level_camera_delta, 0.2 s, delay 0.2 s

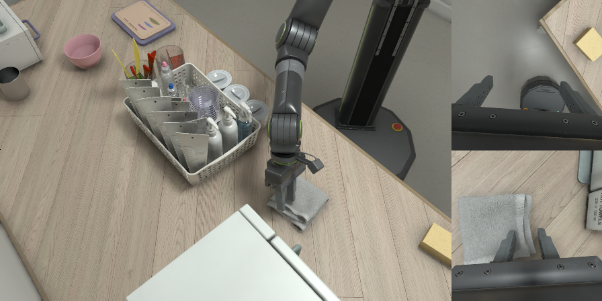R 126 902 459, 7 91 -40, -64 -27 -72, 36. L 721 721 387, 0 100 0, -100 0 9, 110. Camera 953, -3 82 56, 100 3 0

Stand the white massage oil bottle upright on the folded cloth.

R493462492495500505500 L500500500500500500500
